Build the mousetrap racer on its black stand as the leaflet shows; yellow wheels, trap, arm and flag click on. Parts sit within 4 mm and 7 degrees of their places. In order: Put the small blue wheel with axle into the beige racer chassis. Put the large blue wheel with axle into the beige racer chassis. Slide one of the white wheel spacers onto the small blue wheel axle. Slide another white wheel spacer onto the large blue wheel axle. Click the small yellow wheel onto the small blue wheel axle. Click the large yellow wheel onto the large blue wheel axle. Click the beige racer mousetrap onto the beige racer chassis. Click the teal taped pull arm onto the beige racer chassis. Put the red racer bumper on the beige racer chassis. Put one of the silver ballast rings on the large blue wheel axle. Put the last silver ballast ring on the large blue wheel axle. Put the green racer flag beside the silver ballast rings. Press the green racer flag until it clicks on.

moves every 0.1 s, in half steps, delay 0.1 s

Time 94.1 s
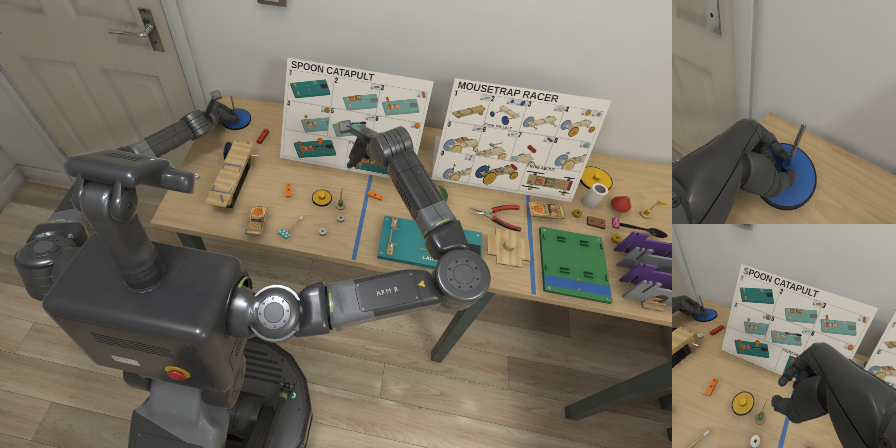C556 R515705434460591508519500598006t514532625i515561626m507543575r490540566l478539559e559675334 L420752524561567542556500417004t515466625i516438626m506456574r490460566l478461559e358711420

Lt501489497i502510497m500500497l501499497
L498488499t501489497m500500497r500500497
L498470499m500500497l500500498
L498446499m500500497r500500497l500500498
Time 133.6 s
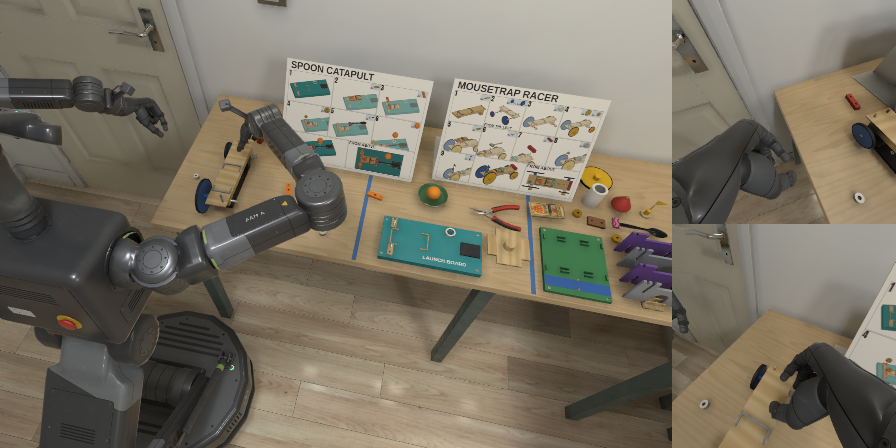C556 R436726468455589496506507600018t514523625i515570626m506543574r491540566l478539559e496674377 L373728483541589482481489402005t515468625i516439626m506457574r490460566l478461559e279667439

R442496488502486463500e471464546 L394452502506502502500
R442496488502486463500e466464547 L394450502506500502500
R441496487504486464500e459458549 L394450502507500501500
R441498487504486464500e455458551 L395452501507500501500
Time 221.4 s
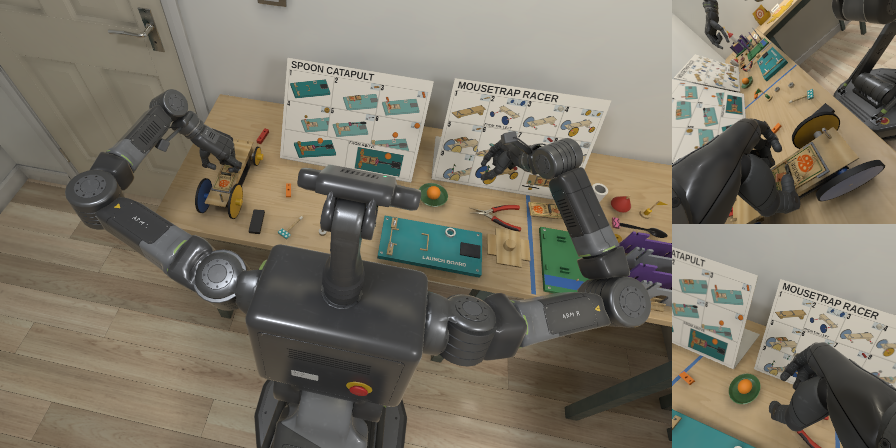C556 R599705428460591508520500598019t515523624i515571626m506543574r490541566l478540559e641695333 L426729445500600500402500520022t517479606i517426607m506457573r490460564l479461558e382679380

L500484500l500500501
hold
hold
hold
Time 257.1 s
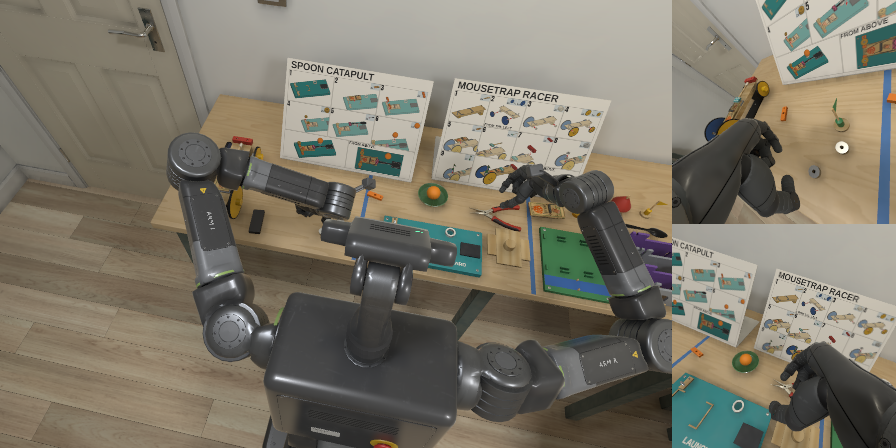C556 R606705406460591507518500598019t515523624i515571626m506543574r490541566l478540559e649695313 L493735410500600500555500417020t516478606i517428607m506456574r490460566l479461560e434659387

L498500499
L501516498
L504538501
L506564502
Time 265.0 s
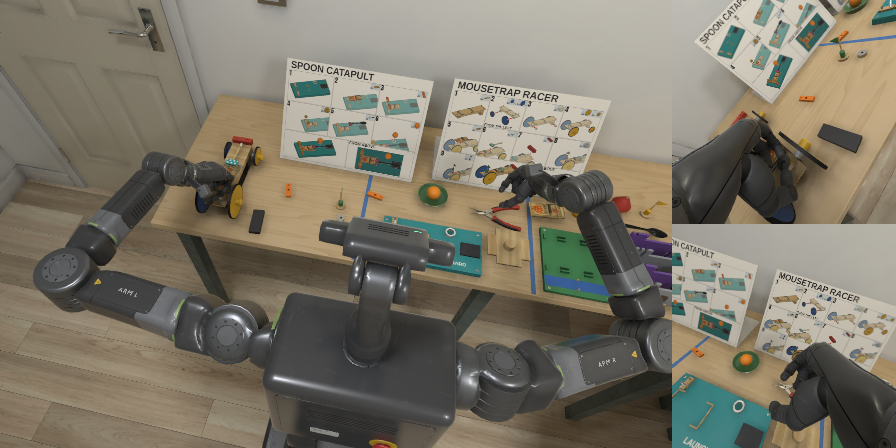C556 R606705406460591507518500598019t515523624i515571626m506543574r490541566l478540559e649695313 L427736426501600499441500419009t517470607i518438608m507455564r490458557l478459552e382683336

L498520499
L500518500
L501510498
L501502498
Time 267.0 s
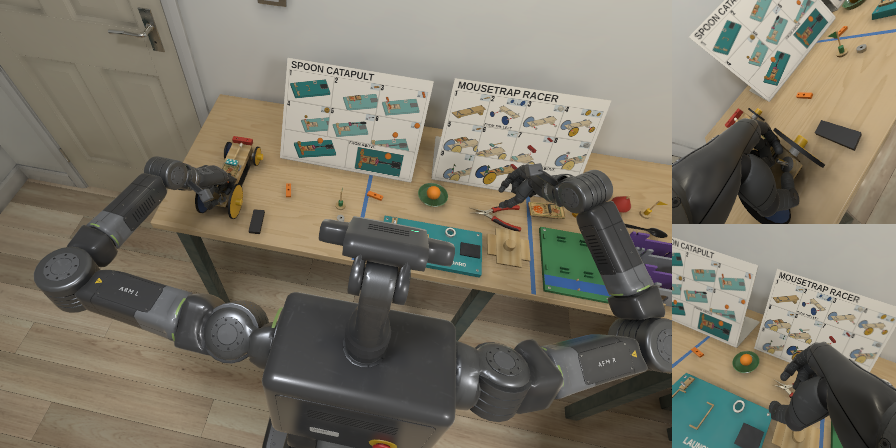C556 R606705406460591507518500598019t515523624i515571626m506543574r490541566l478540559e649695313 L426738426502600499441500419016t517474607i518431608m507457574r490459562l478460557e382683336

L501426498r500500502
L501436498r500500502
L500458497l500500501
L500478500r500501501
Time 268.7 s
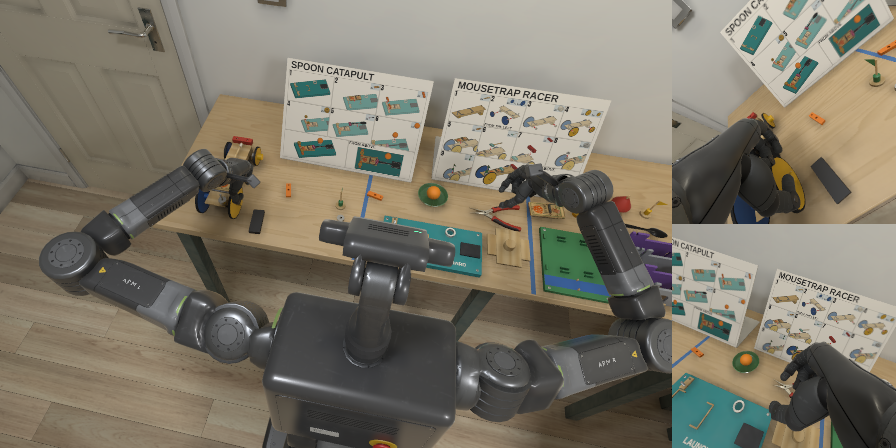C556 R606705406460591507518500598019t515523624i515571626m506543574r490541566l478540559e649695313 L446728425501600499478500402020t517477607i517429608m507457574r490460566l478461560e385679344

L566514493501458498500e541466569
L566512493500458500500e553460576
L566514490500458500500
L565514492500458500500
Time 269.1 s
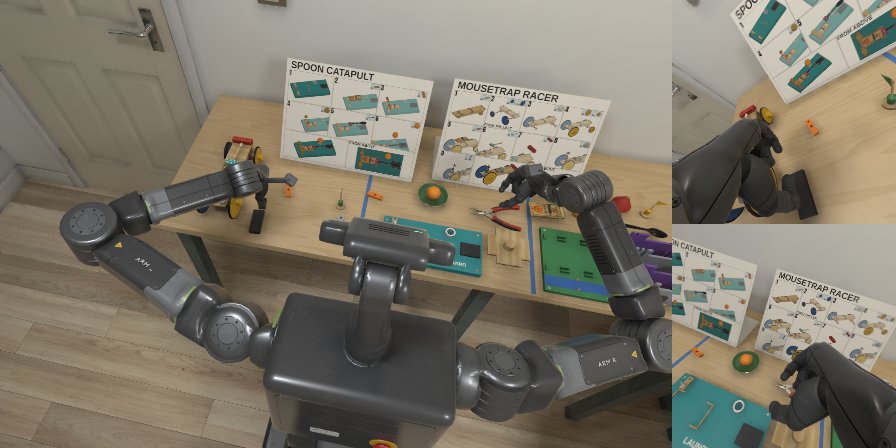C556 R606705406460591507518500598019t515523624i515571626m506543574r490541566l478540559e649695313 L459731424501600500506500400020t517477607i517429608m507457574r490460566l478461560e392672357

L565514492500460500500
L566512493500460500500
L565514492500460500500
L565514492500458500500
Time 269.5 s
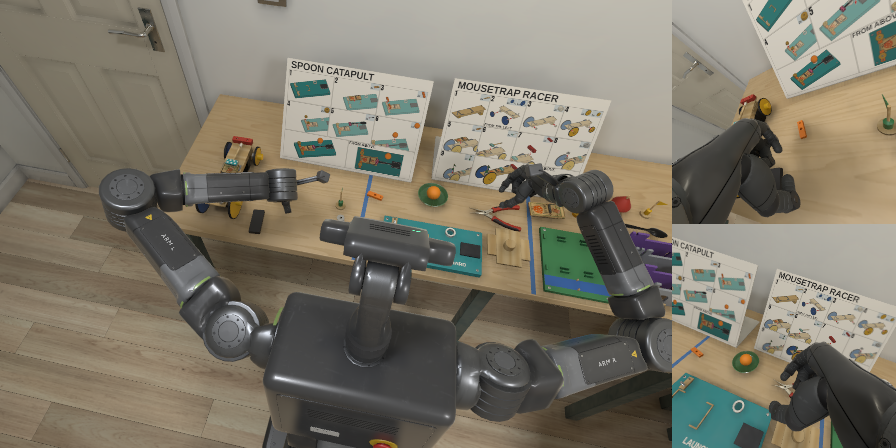C556 R606705406460591507518500598019t515523624i515571626m506543574r490541566l478540559e649695313 L472735422500600500533500406020t517477607i517429608m507457574r490460566l478461560e407668373

L565514492500458500500e596492560
L565512492500458500500
L563512493500460500500
L565514492500460500500
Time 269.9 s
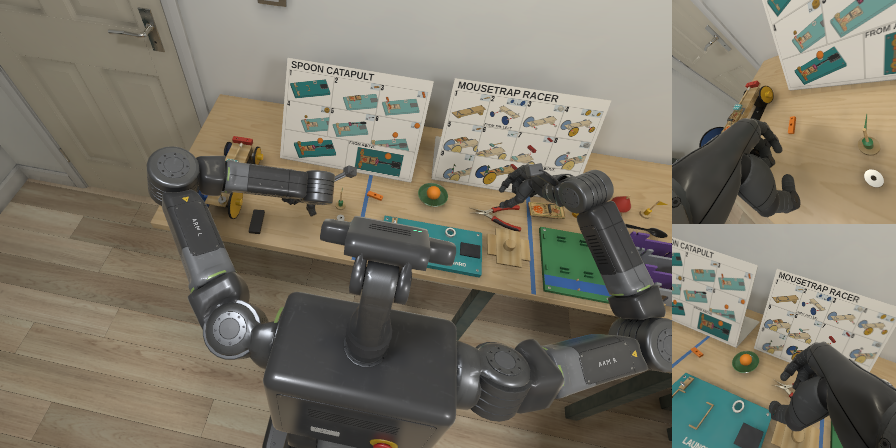C556 R606705406460591507518500598019t515523624i515571626m506543574r490541566l478540559e649695313 L485738421500600501559500419020t517477607i517429608m507457574r490460566l478461560e425666385

L563514493500460500500
L565514492500460500500e593514526
L560514493500460500500e588516519
L555512494500464500500e582504511
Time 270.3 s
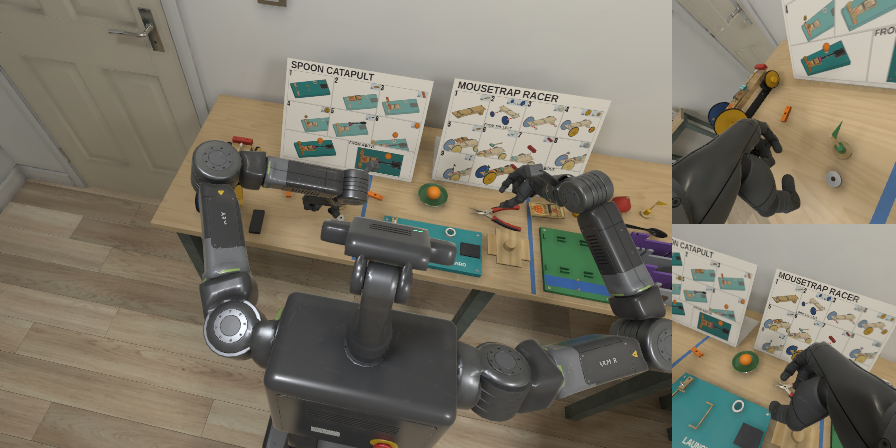C556 R606705406460591507518500598019t515523624i515571626m506543574r490541566l478540559e649695313 L498741420500600500579500438020t517477607i517429608m507457574r490460566l478461560e444670393

L545510493498470499500e571496505
L527502496e544490500
L507500498501494498500
hold
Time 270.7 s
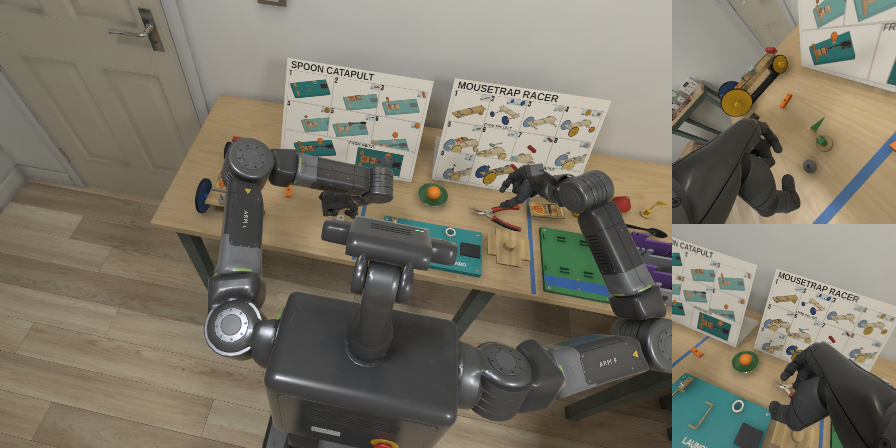C556 R607705406460591507519500598019t515523624i515571626m506543574r490541566l478540559e649695313 L508743419500600500589500455020t517477607i517429608m507457574r490460566l478461560e458669394

hold
hold
hold
hold
L496498499
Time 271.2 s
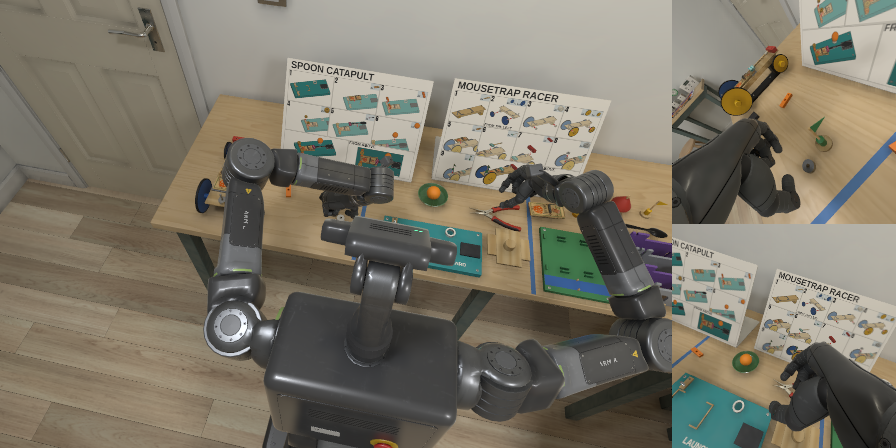C556 R606705406460591507518500598019t515523624i515571626m506543574r490541566l478540559e649695313 L508743420500600500590500456020t517477607i517429608m507457574r490460566l478461560e458669394

hold
hold
hold
L502518507
L504538514
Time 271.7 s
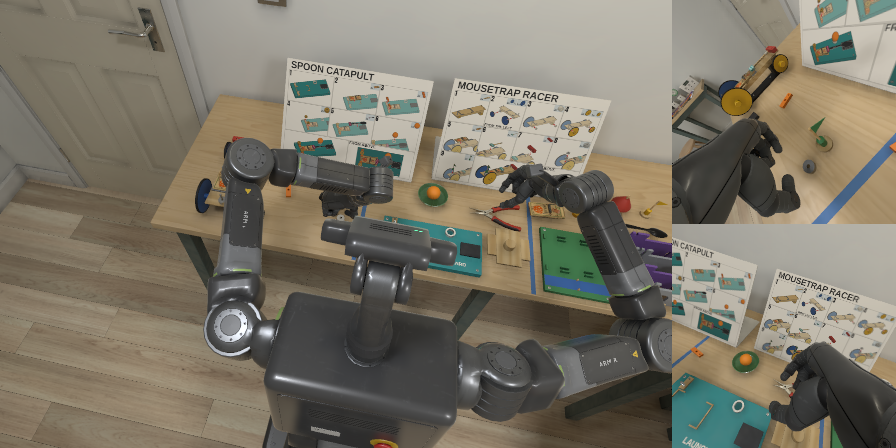C556 R606705406460591507518500598019t515523624i515571626m506543574r490541566l478540559e649695313 L507743420500600500590500456020t517477607i517429608m507457574r490460566l478461560e458669394

L506558515
L504562514
L502554507500500500500
L499536502
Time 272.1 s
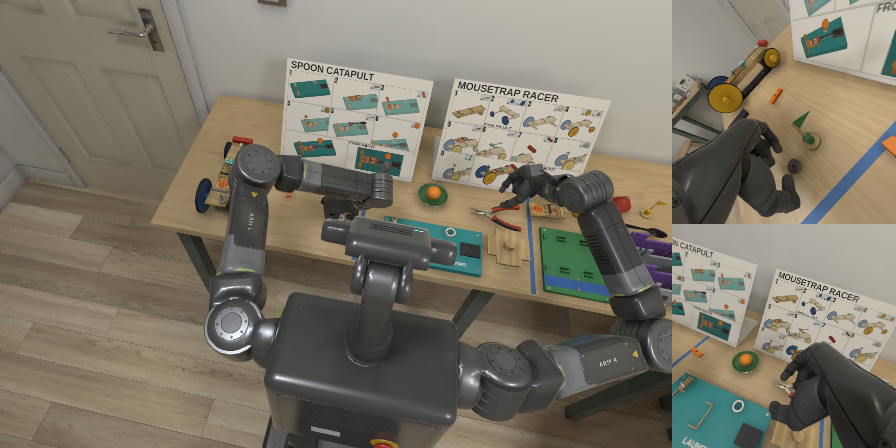C556 R606705406460591507519500598019t515523624i515571626m506543574r490541566l478540559e649695313 L509753423500600500590500456020t517477607i517429608m507457574r490460566l478461560e461676395

L498518499
hold
hold
hold
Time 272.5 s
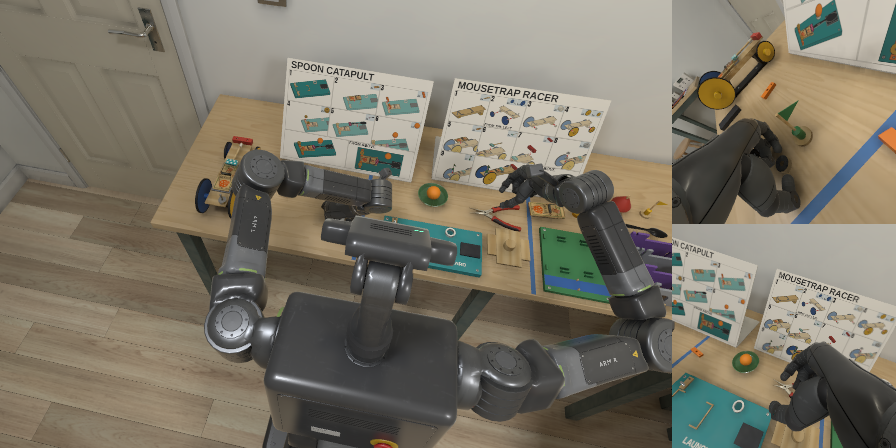C556 R606705406460591507518500598019t515523624i515571626m506543574r490541566l478540559e649695313 L509758423500600500590500456020t517477607i517429608m507457574r490460566l478461560e462679395

Lt501494500i501506500
Lt500489500i501511500
Lt500489500i501512500
Lt500492500i501505500
Lt500503499i500501499
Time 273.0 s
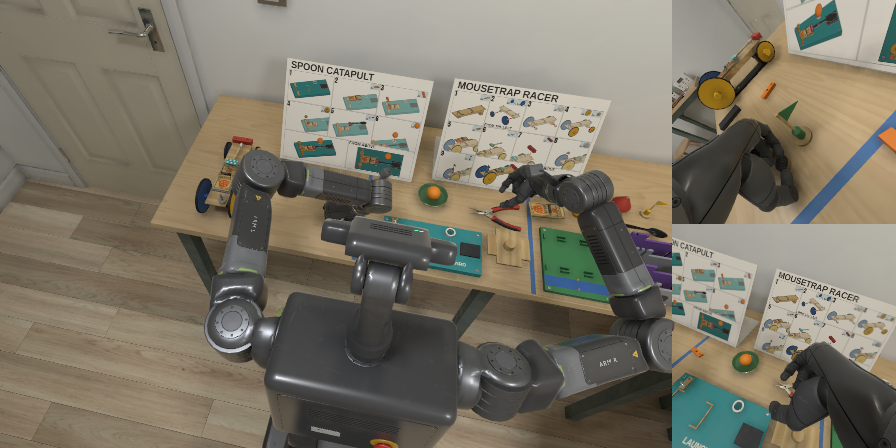C556 R606705406460591507518500598019t515523624i515571626m506543574r490541566l478540559e649695313 L509758423500600500590500456008t517470607i518437608m507457574r490460566l478461560e462679395

Lt500502497i501504497m500500498r500500498l501500498
Lt500499497i501507496m500500497r500500497
Lt500496497m500500497l501500497
L497494497t501493498i501507498m500500497r500500497
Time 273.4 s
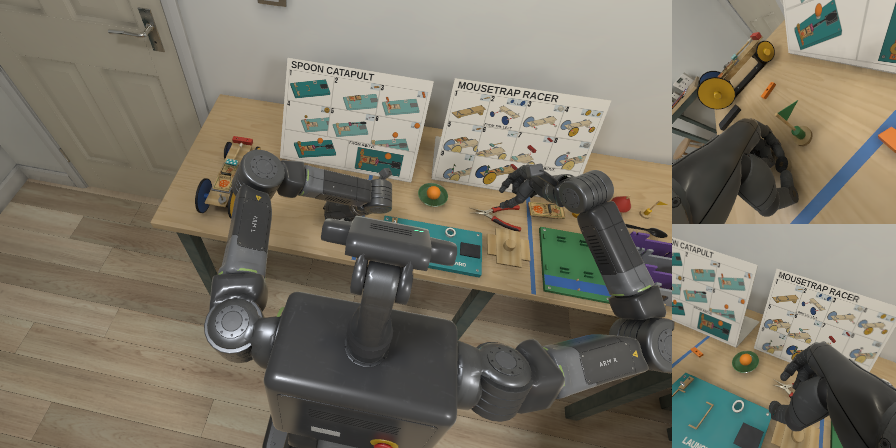C556 R606705406460591507518500598019t515523624i515571626m506543574r490541566l478540559e649695313 L509758423500600500590500456009t517472606i518439607m507457572r490460564l479461558e462679395

L497484497t501493498m500500497r500500497l500500498e503486500
L498470499i502509497m500500497l500500498
L498458499m500500497r500500497l500500498
L498446499t500494497m500500497l501499498
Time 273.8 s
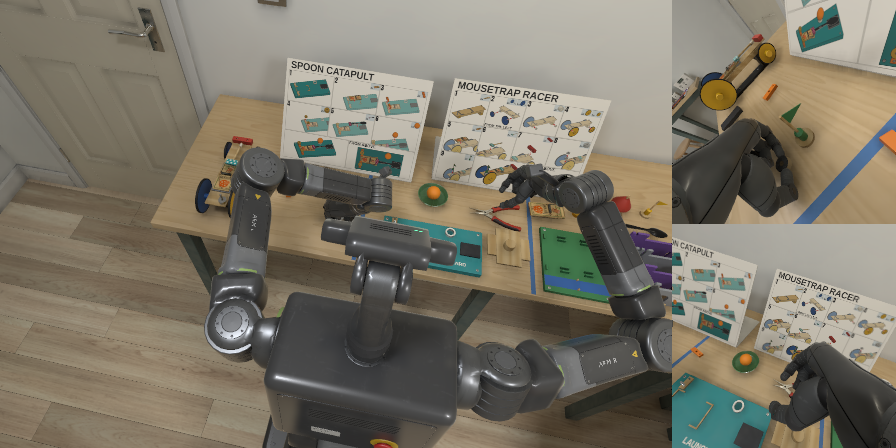C556 R606705406460591507518500598019t515523624i515571626m506543574r490541566l478540559e649695313 L509756423500600500590500456008t518470606i518438608m507457568r490460561l479460556e462677395

L498436499
L498438499m500500497r500499498l500499498
L498450499
L498468499
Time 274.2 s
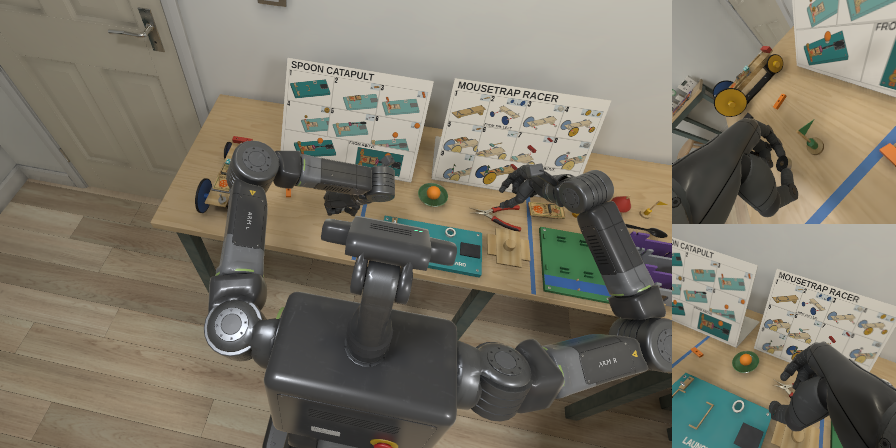C556 R606705406460591507518500598019t515523624i515571626m506543574r490541566l478540559e649695313 L509745423500600500590500456008t518470607i519438609m507457565r491460559l479459553e460671395

Li501509495m500499499r499499498l500499498
hold
hold
L484484500500508500500m500499499r500498499e485482496
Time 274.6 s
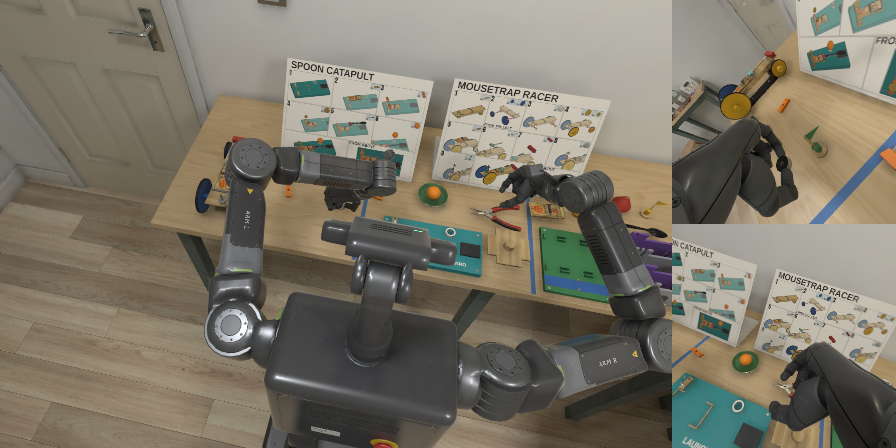C556 R606705406460591507518500598019t515523624i515571626m506543574r490541566l478540559e649695313 L509741423500600500590500456008t518470607i518438609m507456563r490459556l478458551e459669394

L469468500500518500500
L453448500500526500500
L443442499500534500500
L435440503500536500500
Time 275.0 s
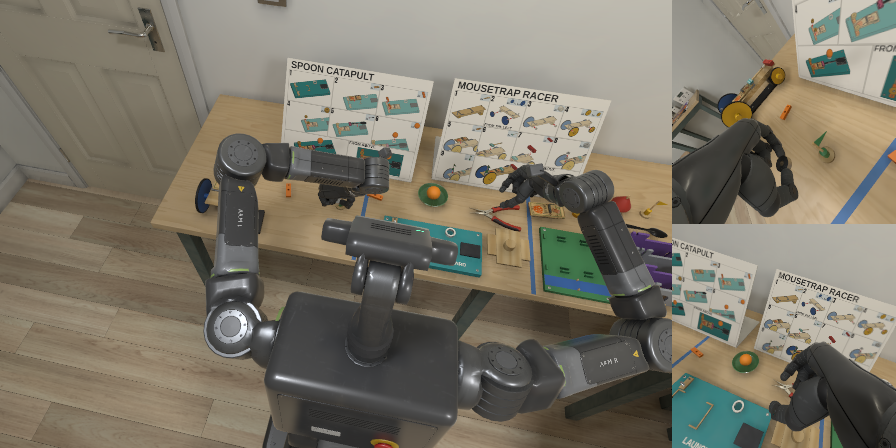C556 R606705406460591507518500598019t515523624i515571626m506543574r490541566l478540559e649695313 L504736423500600500585500447009t518470607i518438608m507455562r490457556l478458551e452665393

L428448502500538500500
L422462502499538502500
L417474503499538502500e395490456
L412488502500536500500e392498448
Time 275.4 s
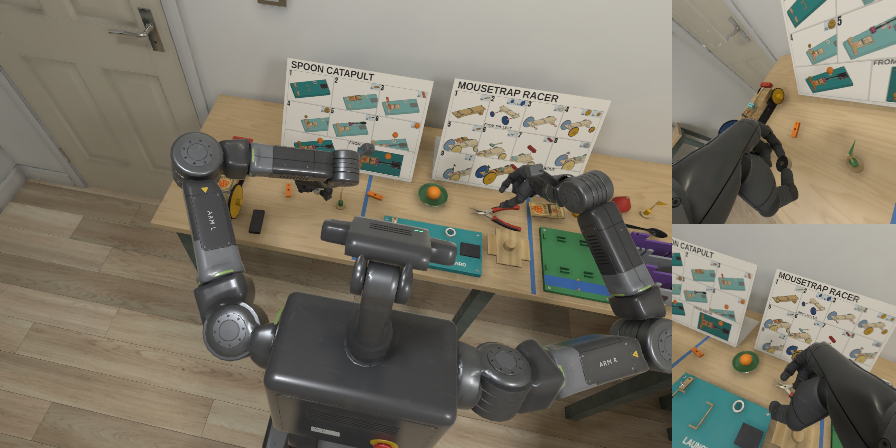C556 R606705406460591507518500598019t515523624i515571626m506543574r490541566l478540559e649695313 L490726424500600500568500427009t518470607i518438608m507455562r490457556l478458551e433659387

L409494502500538500500
L408498501500538500500
L407498502500538500500
L405498504500538500500
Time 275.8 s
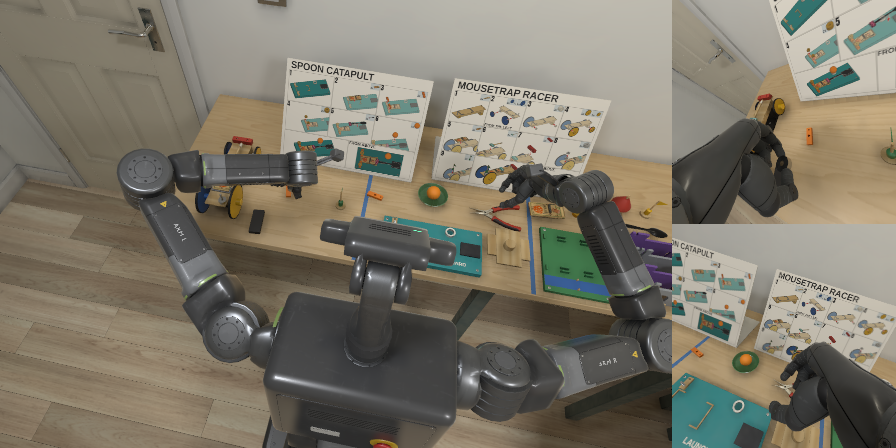C556 R606705406460591507518500598019t515523624i515571626m506543574r490541566l478540559e649695313 L473724424499600500547500412009t518470607i518438608m507455562r490457556l478458551e412661375

L408498504500536500500
L407498502500538500500
L409500502500538500500
L408502504502538501500
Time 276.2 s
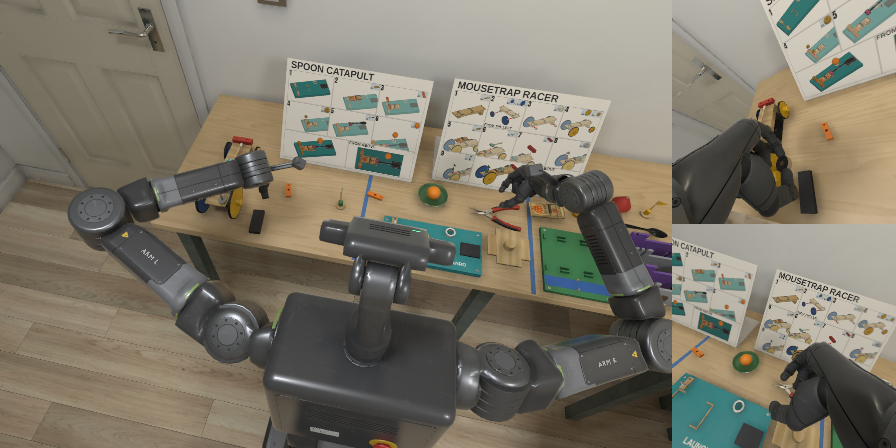C556 R606705406460591507518500598019t515523624i515571626m506543574r490541566l478540559e649695313 L455724425500600500523500403009t518470607i518438608m507455562r490457556l478458551e393670358

L409510502502538501500
L415518502502538501500
L419524503500536500500
L433522501500530500500
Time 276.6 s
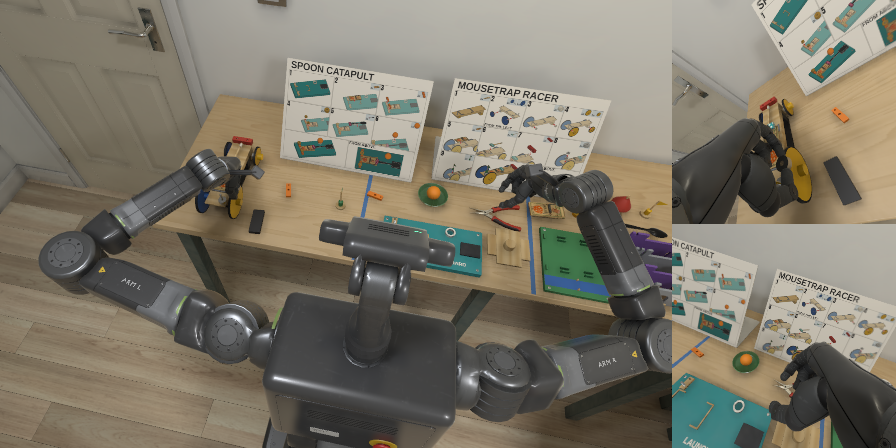C556 R606705406460591507518500598019t515523624i515571626m506543574r490541566l478540559e649695313 L437727425499600500497500400009t518470607i518438608m507455562r490457556l478458551e384680341

L452518501500522500500
L474510499500512503500
hold
hold
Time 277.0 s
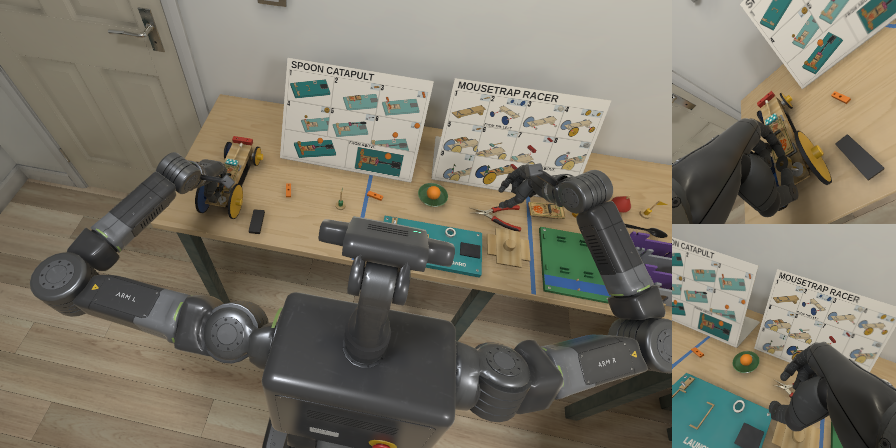C556 R606705406460591507518500598019t515523624i515571626m506543574r490541566l478540559e649695313 L426731426499600500481500402009t518470607i518438608m507455562r490457556l478458551e381684334

L501498498500500500500
L501498498
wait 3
L504498498t500495498
hold
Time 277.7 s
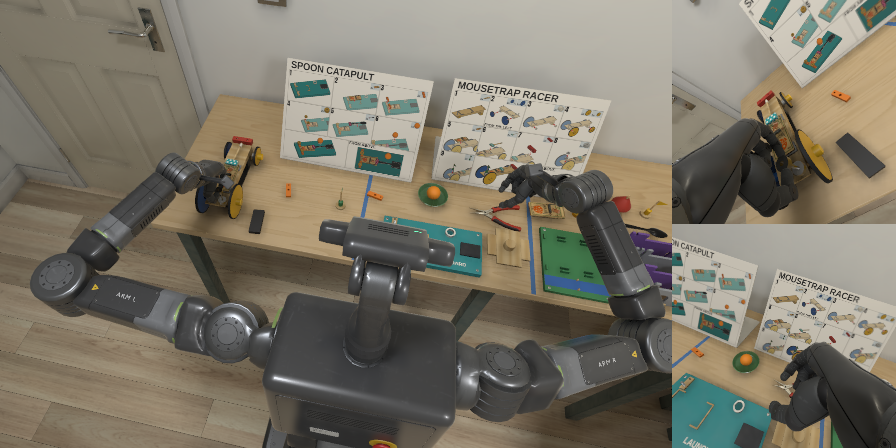C556 R606705406460591507518500598019t515523624i515571626m506543574r490541566l478540559e649695313 L426731426499600500481500402009t518470607i518438608m507455562r490457556l478458551e381684334

hold
hold
L500506500498502499500
L500514500497502497500
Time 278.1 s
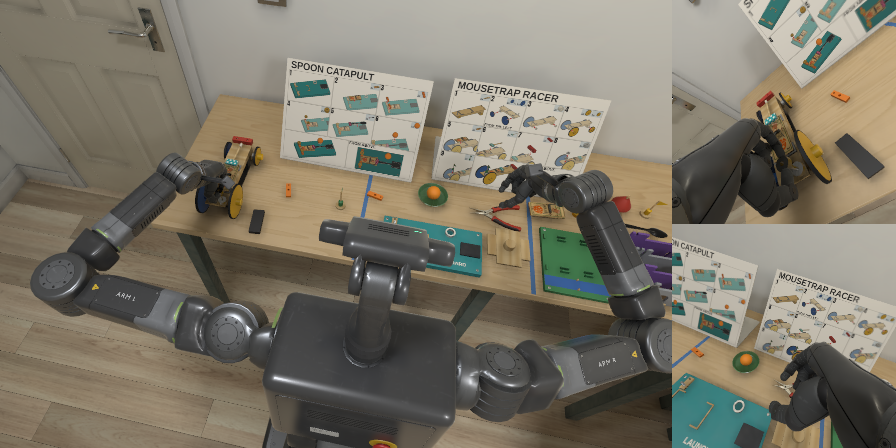C556 R606705406460591507518500598019t515523624i515571626m506543574r490541566l478540559e649695313 L427731426499600500481500402009t518470607i518438608m507455562r490457556l478458551e381684334

L498518499
L500514497
L500508497
hold
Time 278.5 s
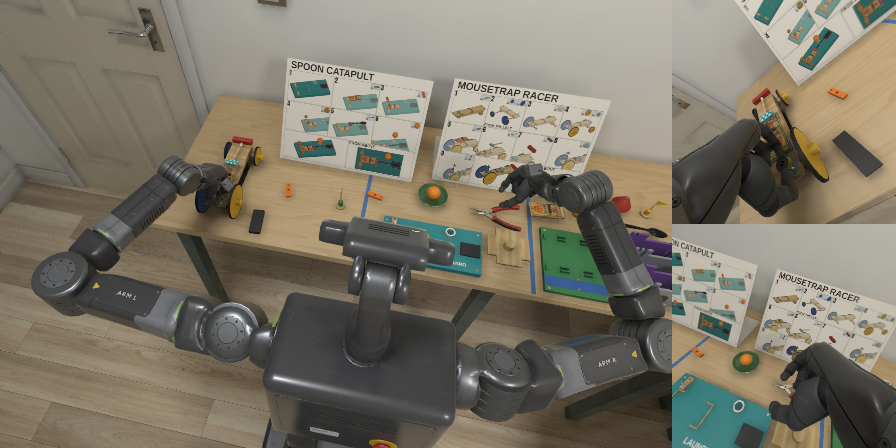C556 R606705406460591507518500598019t515523624i515571626m506543574r490541566l478540559e649695313 L427734426500600499480499402009t518470607i518438608m507455562r490457556l478458551e382684335

hold
hold
L501506498
L501516498
L501522498
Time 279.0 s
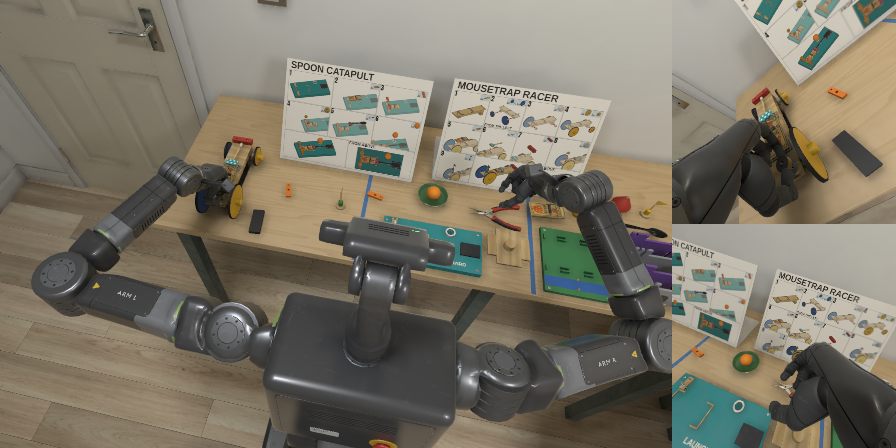C556 R606705406460591507518500598019t515523624i515571626m506543574r490541566l478540559e649695313 L427735426500600499480499402009t518470607i518438608m507455562r490457556l478458551e382684334

L498520499
Li502510494
L501502498
hold
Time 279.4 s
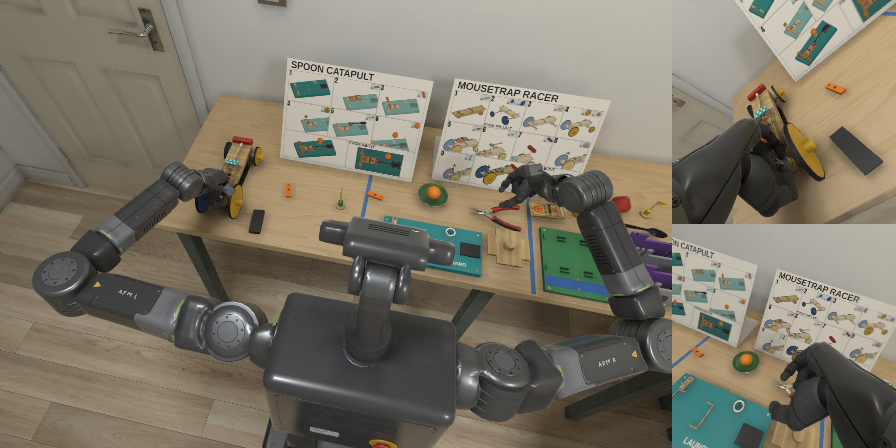C556 R606705406460591507518500598019t515523624i515571626m506543574r490541566l478540559e649695313 L426739426500600499480499402009t518470607i518438608m507455562r490457556l478458551e382684335

hold
hold
Lt500497499i501505498
Lt500499500i500501500
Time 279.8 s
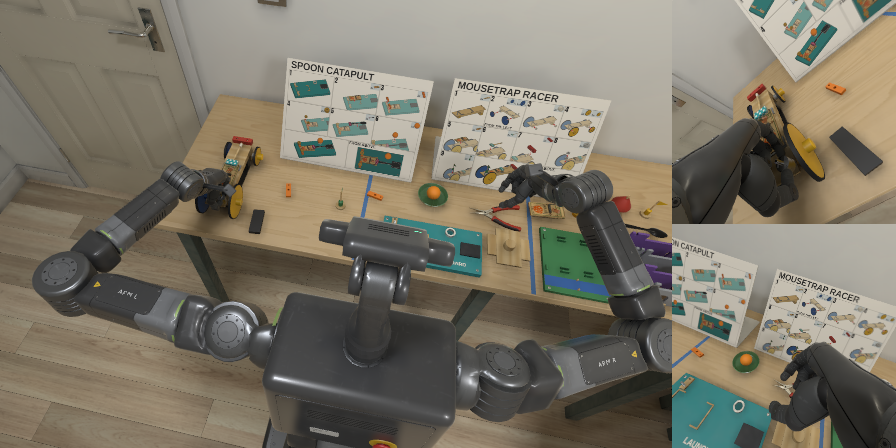C556 R606705406460591507518500598019t515523624i515571626m506543574r490541566l478540559e649695313 L427739426500600499480499402009t518470607i519438608m507455562r490457556l478458551e382684335

Lt500501500i500499500
Lt500502500i500498500
Lt500503500i500498500
Lt500504500i500497500
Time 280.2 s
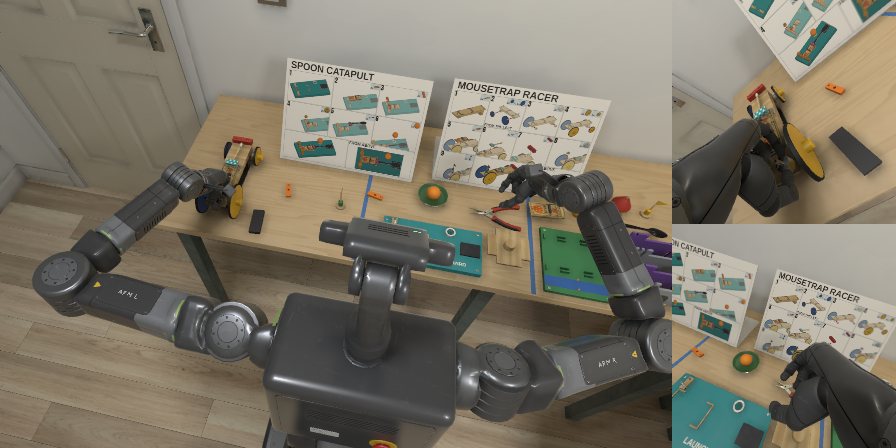C556 R606705406460591507518500598019t515523624i515571626m506543574r490541566l478540559e649695313 L427739425500600499480499402011t518471607i519437608m507455562r490457556l478458551e382684335

Lt499504499i499495499m500501504r500502504l500501503
Lt499502499m500501506
Lt499500499i499498499m500500507r500502507l501502506
Lm500500506r500501505l500501504
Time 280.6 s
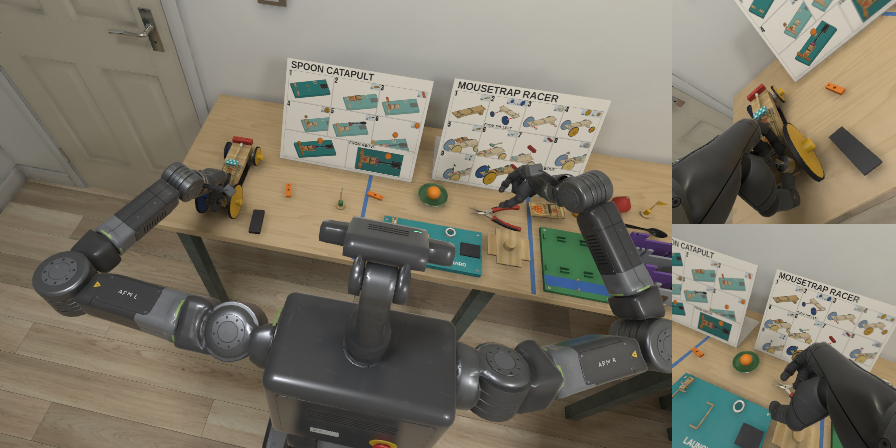C556 R606705406460591507518500598019t515523624i515571626m506543574r490541566l478540559e649695313 L427739426500600499480499402017t518476607i518432608m507456566r490459558l478459553e382684335

L498490499i499500500m500500506r500500504l500500503
L498474499r500500502l500500502
L500452500r500500502
L501430498r500500502
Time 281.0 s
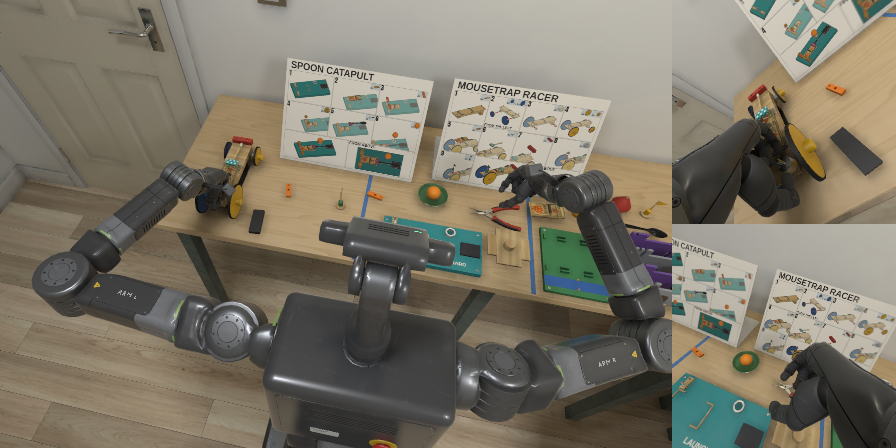C556 R606705406460591507518500598019t515523624i515571626m506543574r490541566l478540559e649695313 L426737426500600499480499402016t517475606i517432607m507456573r490459564l478460557e382684335

L501426498l500500501
L501436498r500500501
L501458498
Ll501501501
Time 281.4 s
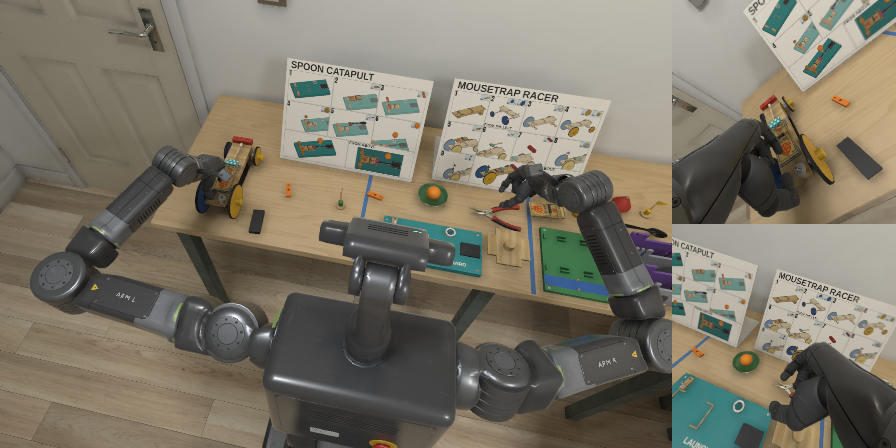C556 R606705406460591507518500598019t515523624i515571626m506543574r490541566l478540559e649695313 L427724425500600499480499402016t517475606i517432607m507456574r490459565l478460559e382683335

hold
L500498500
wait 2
Lt500502504i499496506
Lt501511514i498485515
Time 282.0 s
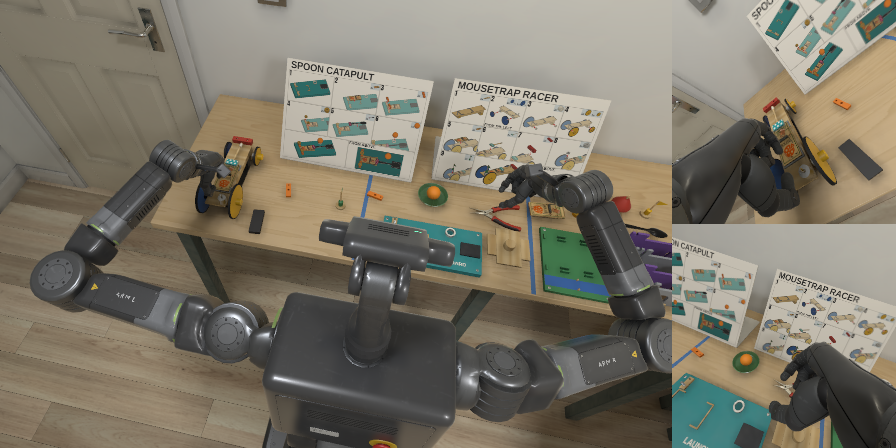C556 R606705406460591507518500598019t515523624i515571626m506543574r490541566l478540559e649695313 L426722426500600499480499402016t517475606i517432607m507456574r490460566l479461560e382683335

Lt500525518i498472517
Lt498533512i499469509
Lt499525504
Lt498513499i501491498
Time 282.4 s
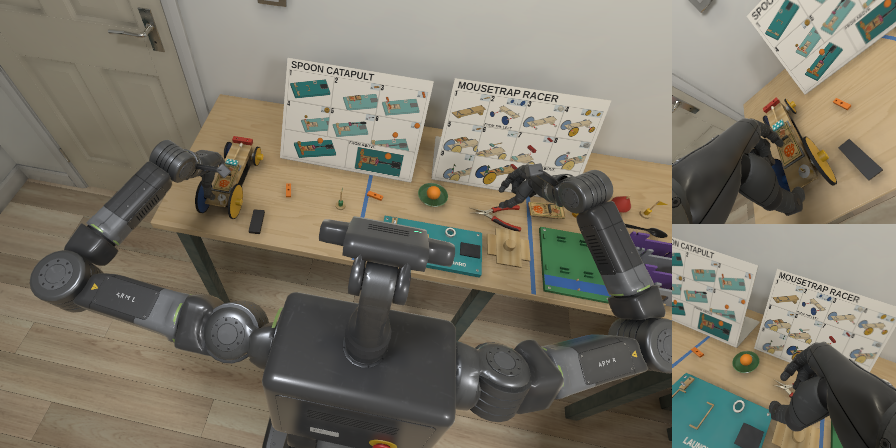C556 R606705406460591507518500598019t515523624i515571626m506543574r490541566l478540559e649695313 L427722426500600499480499402053t517497624i514404625m507456574r490460566l479461560e382683335

Lt499506499
hold
Li500499500
hold
hold
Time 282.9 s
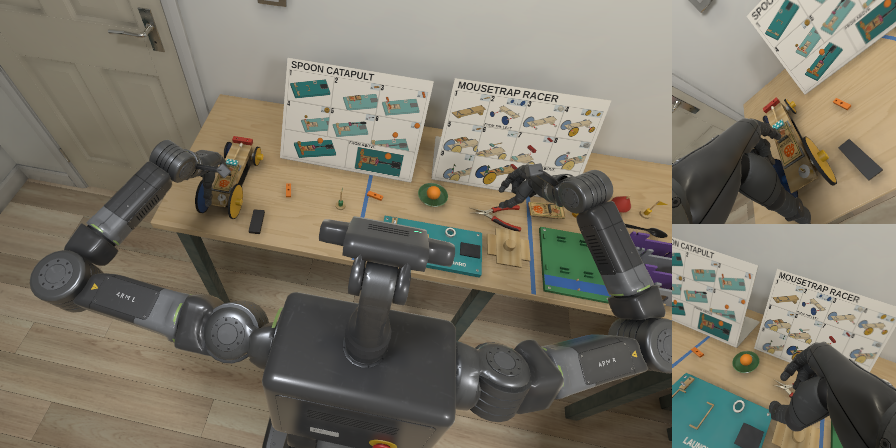C556 R606705406460591507518500598019t515523624i515571626m506543574r490541566l478540559e649695313 L427722426500600499480499402072t515512623i515394623m507456574r490460566l479461560e382683335

L520500501500498497500t500495501i500513502
L543504502500494494500t500489501i500518502
L573510507499492489500t500488501i500516501
L590514511499490486500t500487500i500512500
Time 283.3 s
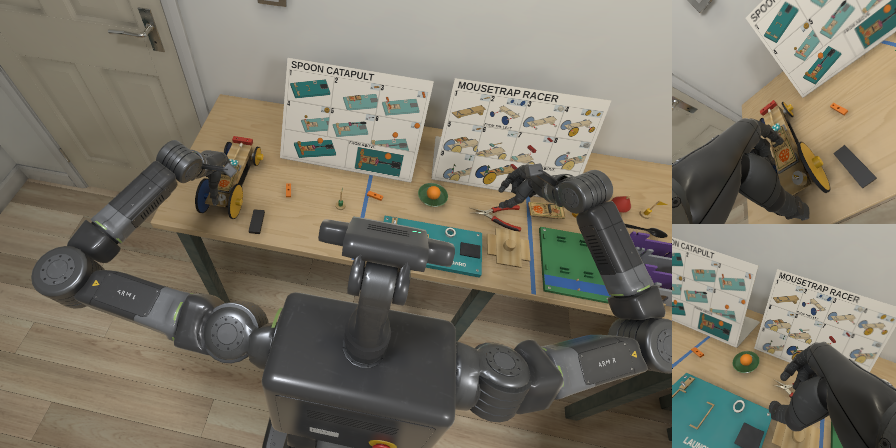C556 R606705406460591507518500598019t515523624i515571626m506543574r490541566l478540559e649695313 L432723426503600499482499402058t515505624i515408625m507456574r490460566l479461560e382682337

L603516511497490485500t500487500i500512500
L606516511499490483500t500487500i500513500
L607514509499490483500t500487500i500512500e531478563
L604514509500488484500t500488500i500507500e537476565
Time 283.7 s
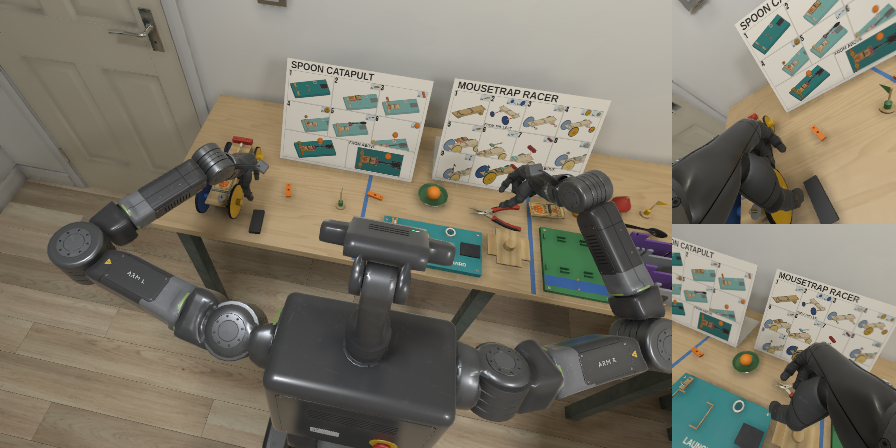C556 R606705406460591507518500598019t515523624i515571626m506543574r490541566l478540559e649695313 L453726429514599498489499401035t515490624i515423625m507456574r490460566l479461560e386678348

L607514509500488484500t500490500i500505500e544478566
L607518509499488483500t500495500i500501500e546486567
L607516509500490482500t500499500i500506499l500500499
L604516509501488483500i500502500l500499500
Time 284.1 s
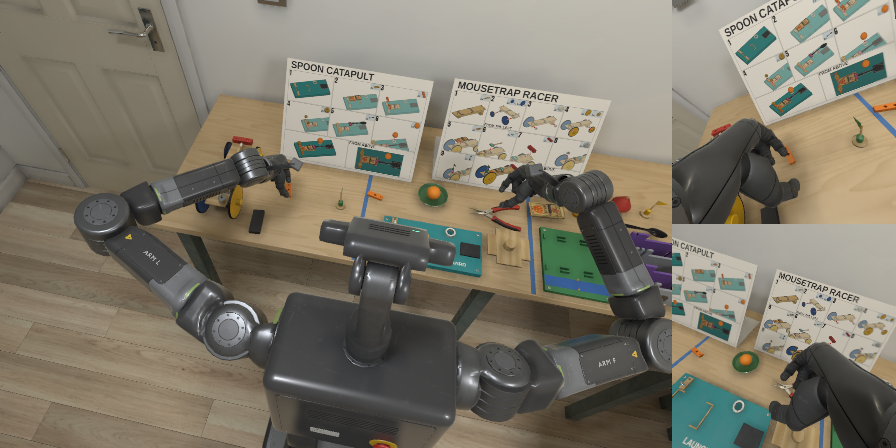C556 R606705406460591507519500598019t515523624i515571626m506543574r490541566l478540559e649695313 L474730431524597499497499400022t515479624i515429625m507456574r490460566l479461560e395674361

L602512510501488483500t499500500i500501500l500499500
L596514507500490484500t500494499i500504499r500500499
L579512506500492487500t500498500i499500500r500500501l500501500e551502545
L553506505502494491500t501498500i500502500r499500500l500501500
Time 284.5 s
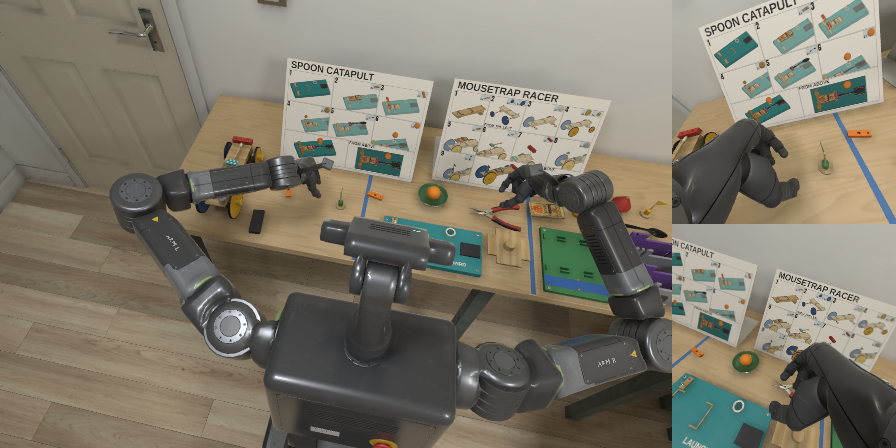C556 R606705406460591507518500598019t515523624i515571626m506543574r490541566l478540559e649695313 L495733434535594501504500400018t515477624i515433625m507456574r490460566l479460559e406675374

L527502502t501494499i501506499m500500499r500500499l500500499
Lt500499500i500501500m500500501r499500500l501500500
Li500497500r500500501
Lr500500501l500500501
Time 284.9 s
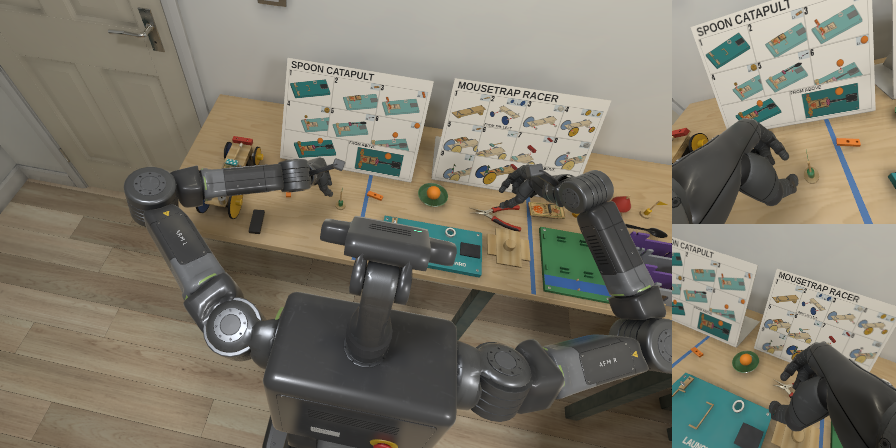C556 R606705406460591507518500598019t515523624i515571626m506543574r490541566l478540559e649695313 L500734435537593502506500400013t516474624i516435625m507456574r490460566l479461559e411675378

hold
hold
R498498499
L496496499
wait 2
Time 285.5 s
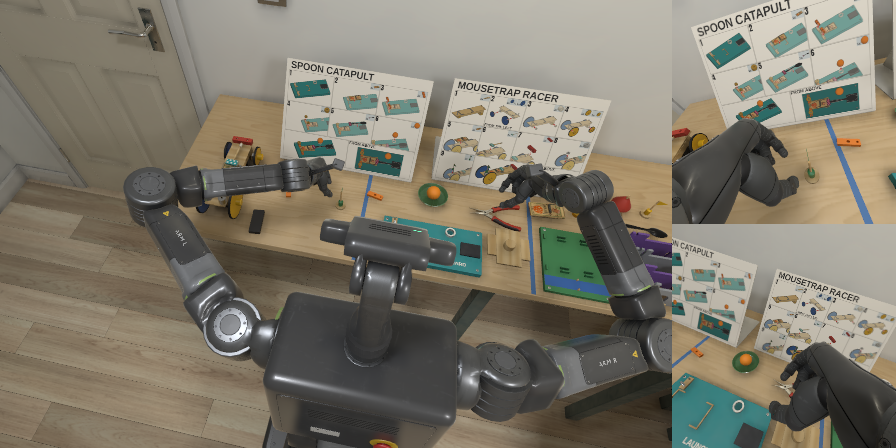C556 R606705406460591507518500598019t515523624i515571626m506543574r490541566l478540559e649695313 L500734435537593502506500400017t515476624i516431625m507456575r490460566l478461560e411675378

hold
L507514498
L514530499
L526552501498498499500
